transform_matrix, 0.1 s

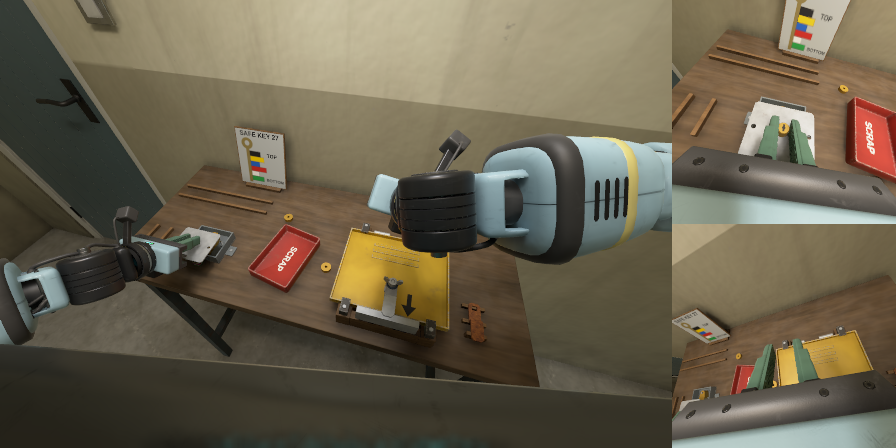R 461 -78 1101, 76 0 -65, -16 -97 -19, 26. L 470 372 932, 80 -15 -58, -19 -98 0, 15. Base. Camera 116 6 1421, 66 5 -75, 7 -100 0
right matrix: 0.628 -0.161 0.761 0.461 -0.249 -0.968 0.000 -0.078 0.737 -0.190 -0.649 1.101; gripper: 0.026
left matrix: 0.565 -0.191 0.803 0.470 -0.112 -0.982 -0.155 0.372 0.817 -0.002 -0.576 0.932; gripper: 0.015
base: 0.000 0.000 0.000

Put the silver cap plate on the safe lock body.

right matrix: 0.628 -0.161 0.761 0.461 -0.249 -0.968 0.001 -0.078 0.737 -0.190 -0.649 1.101
left matrix: 0.558 -0.191 0.807 0.497 -0.112 -0.982 -0.155 0.367 0.822 -0.004 -0.569 0.923; gripper: 0.000
